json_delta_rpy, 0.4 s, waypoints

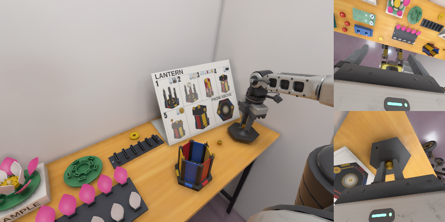R 305 -647 60, 0 0 -100, -88 48 -1, 21. L 400 140 469, 0 0 -100, 0 -100 0, 110. Base. Camera 109 -56 481, 65 -52 -55, -63 -78 0

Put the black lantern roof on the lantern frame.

{"right": {"position": {"x": 0.8, "y": 21.7, "z": 88.3}, "rotation": {"roll": 0.3, "pitch": 0.3, "yaw": 0.0}, "grip": 0.00}, "left": {"position": {"x": -0.1, "y": 0.2, "z": 0.0}}, "base": {"forward": -0.1, "left": 0.0, "turn_left": 0.0}}
